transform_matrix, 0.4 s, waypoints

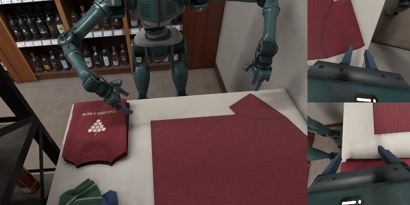R 487 -183 882, -12 62 -77, 99 16 -2, 110. L 447 439 887, 1 0 -100, -100 1 -1, 35. Base. Camera 1237 -53 1678, -68 -1 -73, 6 100 -6
right matrix: -0.117 0.986 -0.117 0.487 0.766 0.164 0.622 -0.183 0.632 -0.017 -0.775 0.882; gripper: 0.110
left matrix: -0.013 -1.000 0.005 0.447 -1.000 0.013 0.000 0.439 0.000 -0.005 -1.000 0.887; gripper: 0.035
base: 0.000 0.000 0.000

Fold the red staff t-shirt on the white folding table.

right matrix: -0.053 0.989 -0.141 0.532 0.966 0.086 0.246 -0.087 0.255 -0.123 -0.959 0.879
left matrix: -0.013 -1.000 0.005 0.447 -1.000 0.013 -0.001 0.439 0.001 -0.005 -1.000 0.886
